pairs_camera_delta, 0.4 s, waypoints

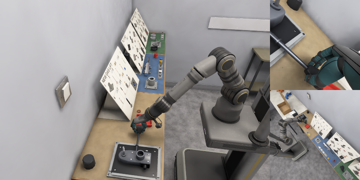R 21 212 996, -1 80 60, -99 -11 12, 19, tips 12 22 104, 21 51 105, 6 56 105. Base. Camera 807, 1 -80 -61

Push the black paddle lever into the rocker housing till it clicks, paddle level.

position x=-2 y=+5 z=-8 rotation rx=-0.2 ry=-0.2 rz=-0.2 grip=-14 thumb thumb_x=+2 thumb_y=+8 thumb_z=-1 index index_x=-1 index_y=-3 index_z=-1 middle middle_x=-1 middle_y=-4 middle_z=-1
